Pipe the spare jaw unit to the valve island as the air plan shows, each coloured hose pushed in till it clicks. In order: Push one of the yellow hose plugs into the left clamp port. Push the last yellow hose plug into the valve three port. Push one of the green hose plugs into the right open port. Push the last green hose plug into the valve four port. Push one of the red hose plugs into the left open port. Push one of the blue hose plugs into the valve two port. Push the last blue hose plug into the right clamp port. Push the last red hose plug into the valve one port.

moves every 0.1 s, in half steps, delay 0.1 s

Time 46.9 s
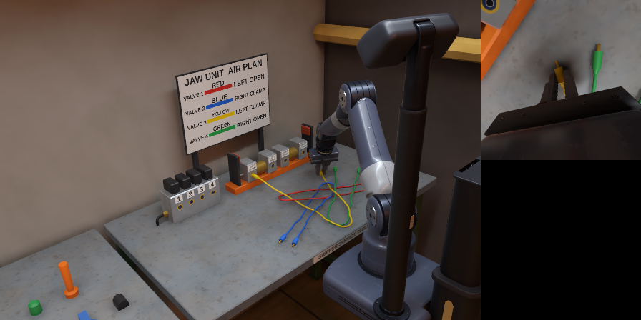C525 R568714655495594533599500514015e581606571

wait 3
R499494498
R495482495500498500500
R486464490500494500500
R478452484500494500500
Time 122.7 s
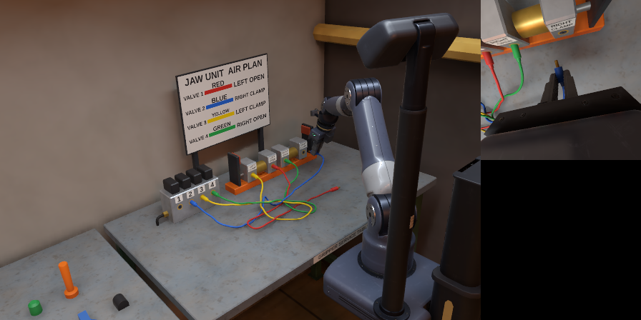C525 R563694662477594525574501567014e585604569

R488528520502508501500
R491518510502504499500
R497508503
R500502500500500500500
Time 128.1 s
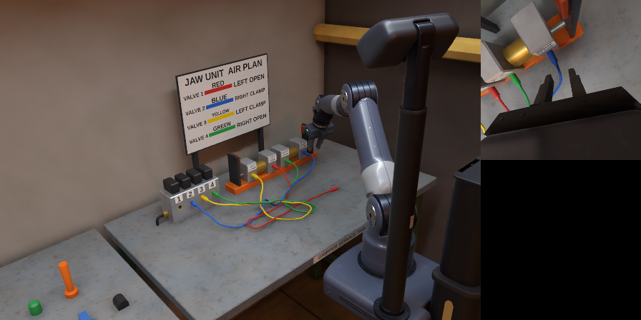C525 R564691667486594532592500539032e582605570

R517502453500538500500
R515504452500538500500
R517504453500538500500
R517504453501538498500
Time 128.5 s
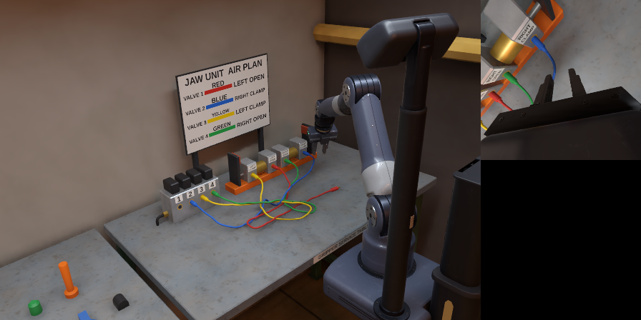C525 R567692657496594534599500511032e582598563

R517504453500538500500
R515504452500536500500
R517506451498538499500
R516504450498538499500
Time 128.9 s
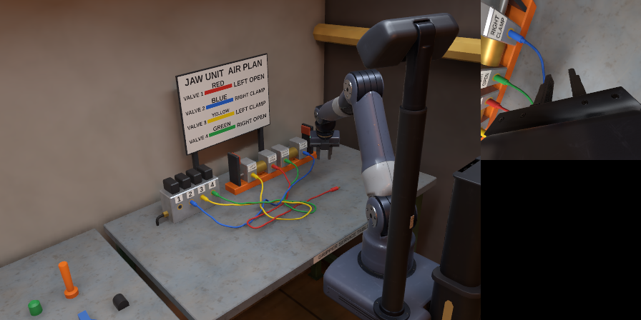C525 R571693647506594534599500483032e581593556

R516506450500538500500
R517504451500538500500
R517506451500538500500
R515508452500536500500
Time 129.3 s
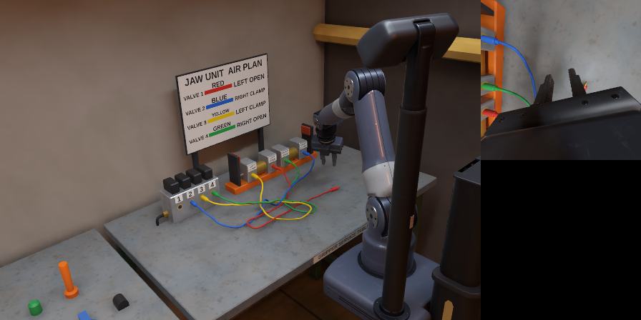C525 R575694635516594531588500452032e581590550

R515512452500538500500
R514514454498538499500
R514518454498538499500
R514520456500536500500
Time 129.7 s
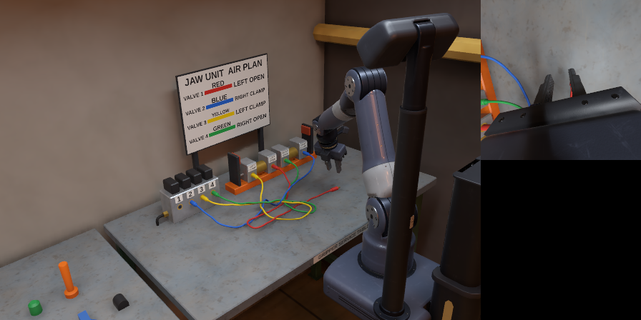C525 R577697626523594525573500432032e580589548

R513518460500532500500
R510512470500526500500
R505508481500516500500
R503504490500508500500
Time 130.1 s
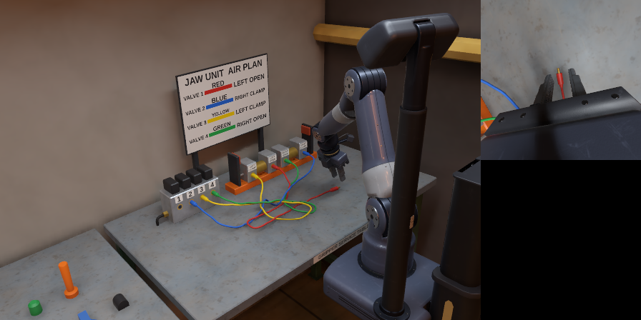C525 R580701618529594519555500416032e580588547

hold
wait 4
R500500500
hold
hold
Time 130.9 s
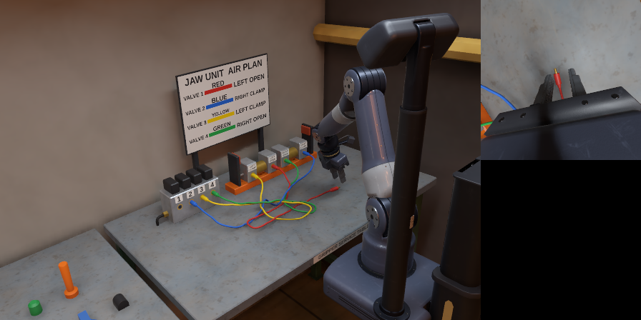C525 R580702617529594518552500414032e580588547

hold
R491514504500502500496
R481528507500506500500
R478540506500508500500
R480542505500506500500
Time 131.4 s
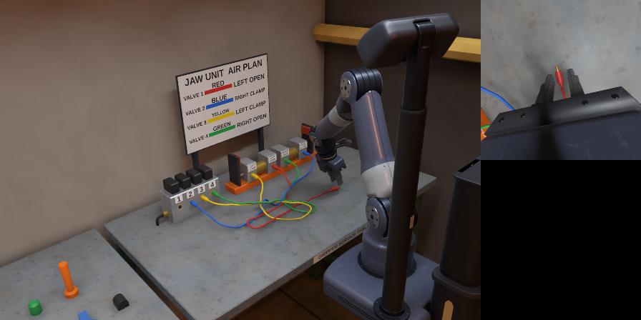C525 R577706618530594517549500413028e578590550

R489538503
R498530501
R500518500500500500500
R501508498
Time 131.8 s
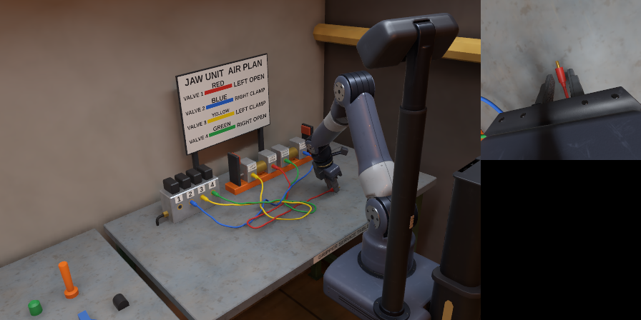C525 R575714619531594516547500412028e575595556

R501502498
R501502498
hold
R501502498500500500472
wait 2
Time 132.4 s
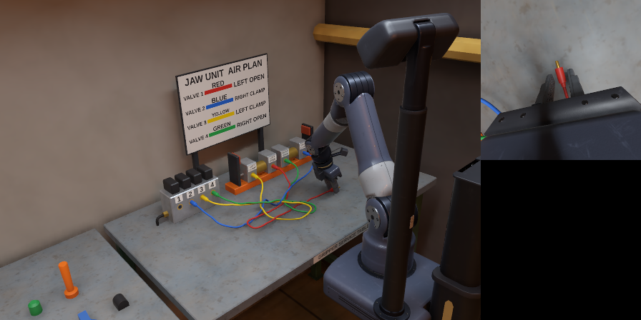C525 R575714619531594517547500412024e574595557

hold
hold
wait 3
R497494497498498499500
R491484495498494499500
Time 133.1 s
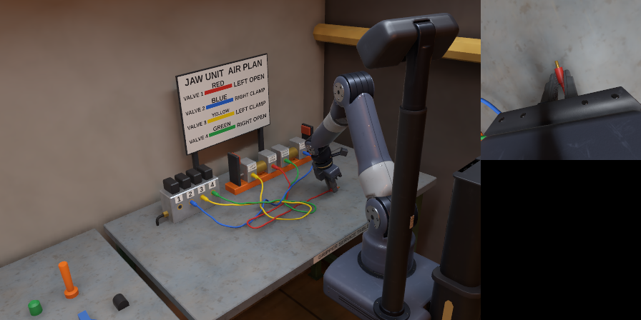C525 R575714619531594516548500412014e574595556

R477468494500486500500
R463454490500480500500
R445442487500474500500
R431438486499470502500
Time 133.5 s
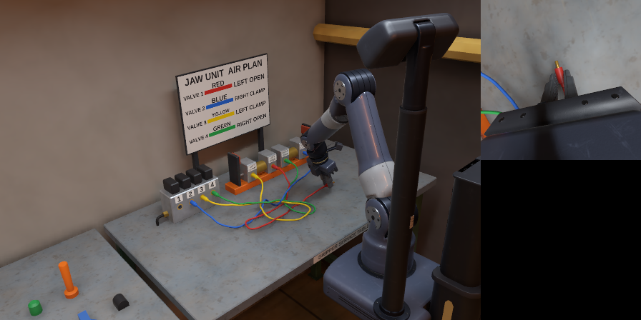C525 R568706618529594520558500418014e574592552

R420436482499466502500
R416440479500466500500
R407448475500464500500
R407460469499464502500
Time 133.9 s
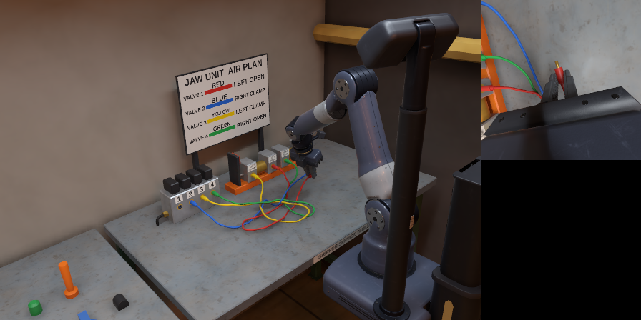C525 R551693614523594527576500435014e572587541

R403474461499464502500
R402488457499464502500
R398492456500464500500
R400492456500466500500
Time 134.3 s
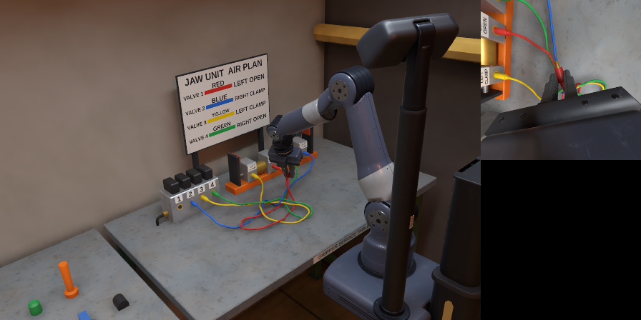C525 R526688604514594533592500462014e566586533

R399494454499464502500
R399494454498464501500
R400494454498464501500
R399494454499464502500
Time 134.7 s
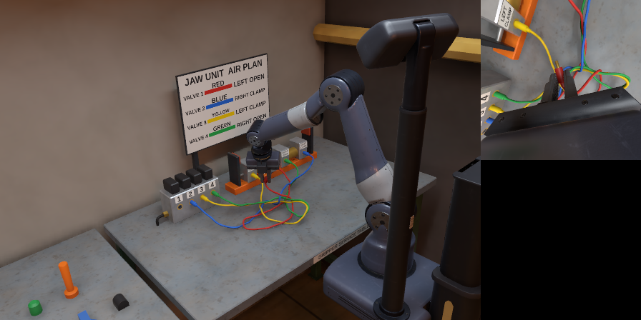C525 R506687595506594534599499485014e561587531

R401498452499466502500
R401504452499466502500
R400508454499464502500
R399510454499464502500
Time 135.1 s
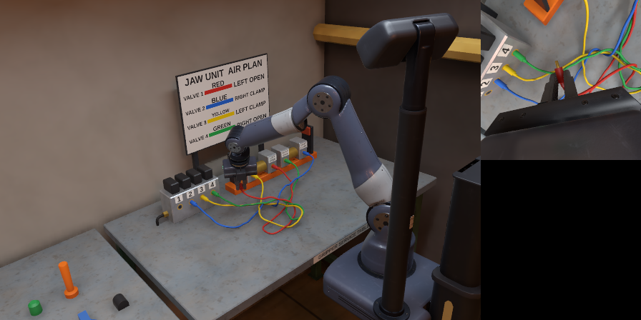C525 R483687585496594535599499512014e552590529

R401512452499466502500
R402512451499466502500
R400510450499464502500
R401512452500464500500
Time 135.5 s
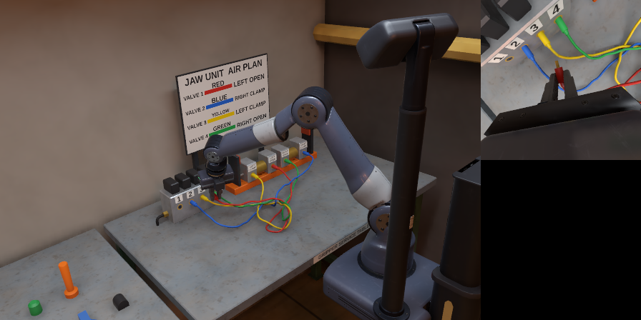C525 R458690573486594532591500541014e538598526

R411516461499468502500
R420522472499472502500
R444530491499478502500
R463538507499486502500
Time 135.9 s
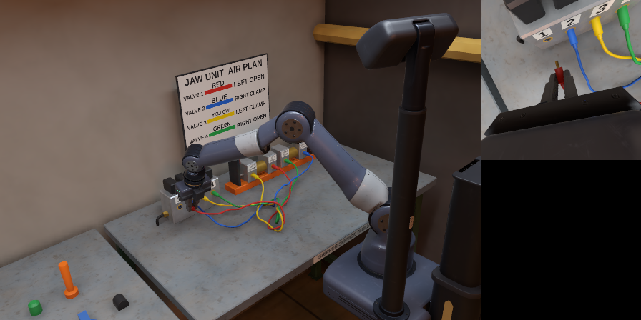C525 R442694567480594528581499559014e529605526

R482532514499492502500
R491520510
R498508506
hold
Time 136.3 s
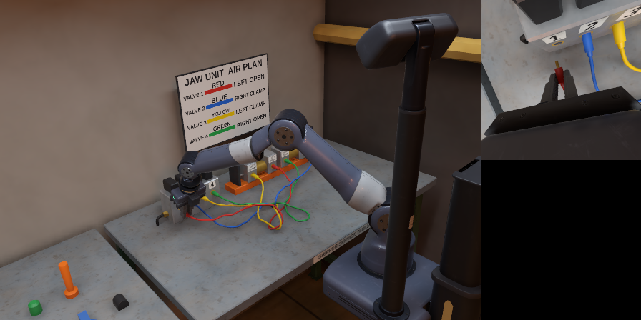C525 R438701569478594527578500563014e524612528

hold
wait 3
R504496499
hold
hold
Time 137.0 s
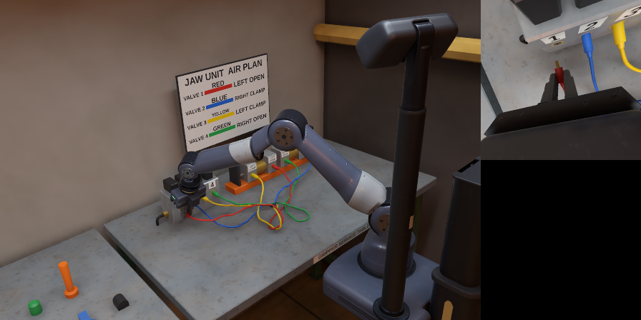C525 R438701569478594527578500563014e524612528

hold
R499498510
R499498520
R500500523
R499500520
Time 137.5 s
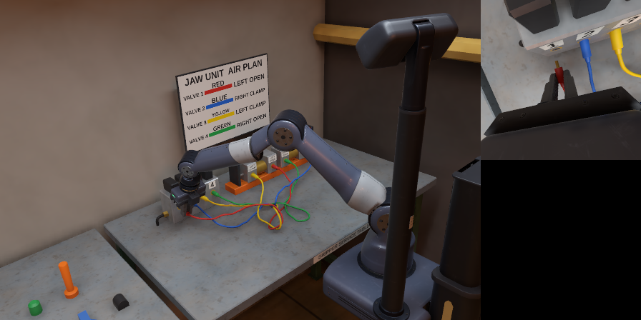C525 R438701572478594527578500563014e524612529

R498498516
R495498511
R493496511
R495498509
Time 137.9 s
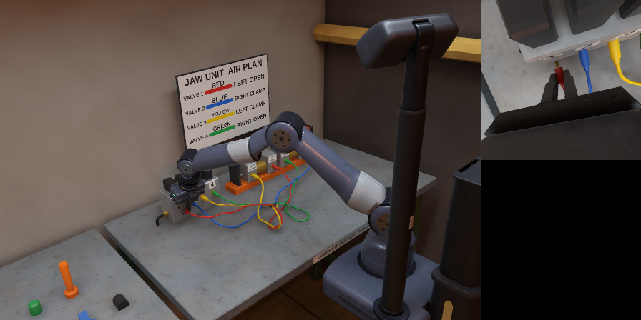C525 R436701575478594527578500563014e523614531

R495498509
R495498509
hold
hold
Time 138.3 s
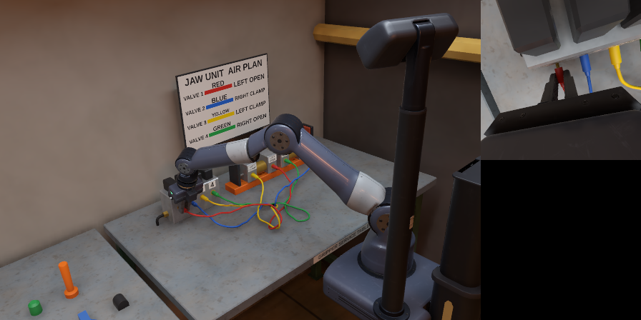C525 R435701577479594527578500563014e522617532

hold
R493498511
R489498516
R489498518
R487498519
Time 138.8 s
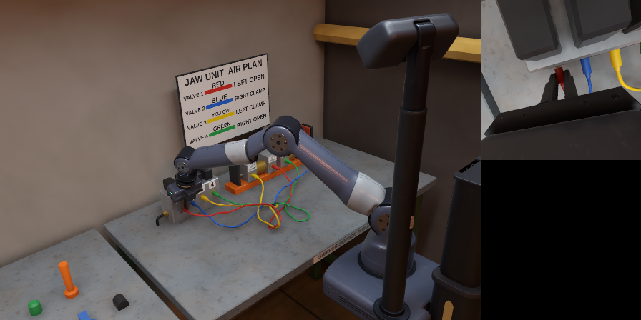C525 R434701578480594526578500563014e521618533

R487498517
hold
R498498506
R505498497
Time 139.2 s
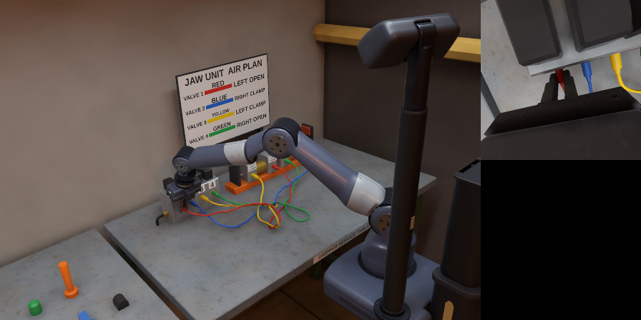C525 R434701578480594526578499563014e520620534

R506498493
hold
hold
R505498497500500500518
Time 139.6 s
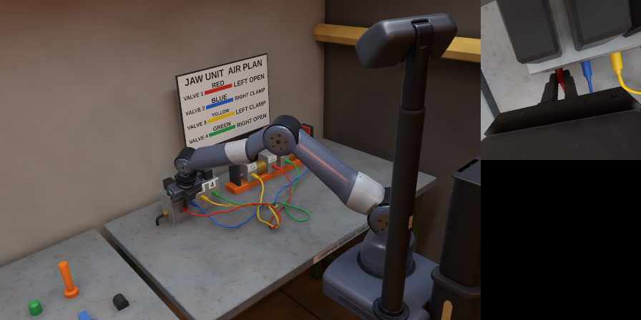C525 R434701578478594527578500563014e521617533

R504498499
hold
hold
R502498501
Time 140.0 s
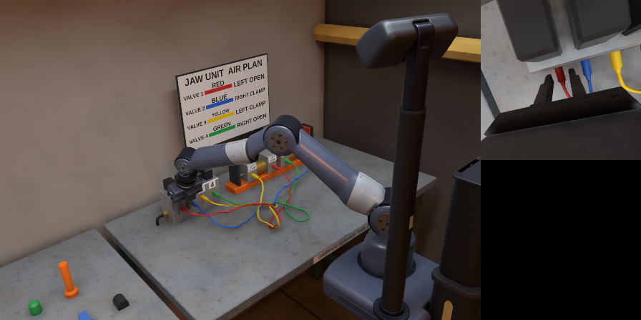C525 R434701578478594527578500563032e521617533

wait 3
R505486497
R506474493
R514456485
R523444475
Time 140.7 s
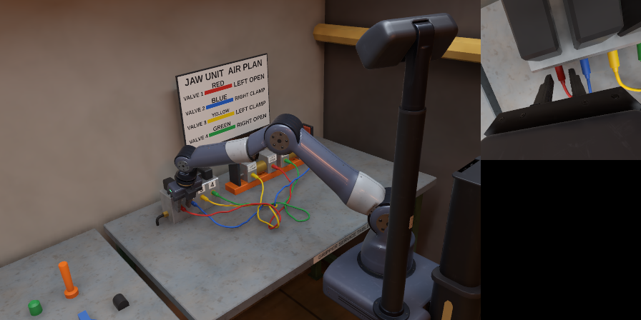C525 R434698578478594527578500563032e522616532

R535440462
R543442449
R548444445
R549446441
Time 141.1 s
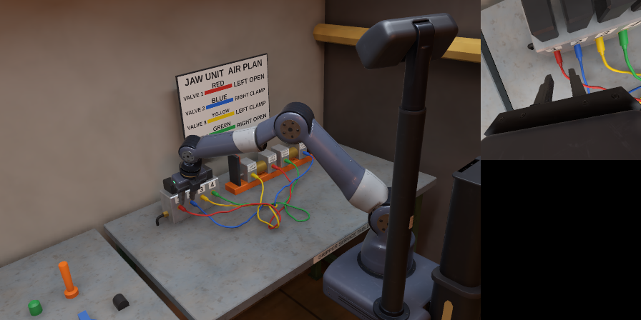C525 R441686570478594527578500563032e530605527

R548452445
R542456451
R532468467
R520480479
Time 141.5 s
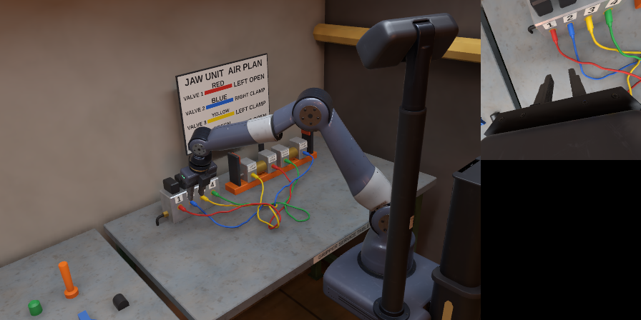C525 R450676558478594527578500563032e541594520

R511490491
R505496497
hold
hold
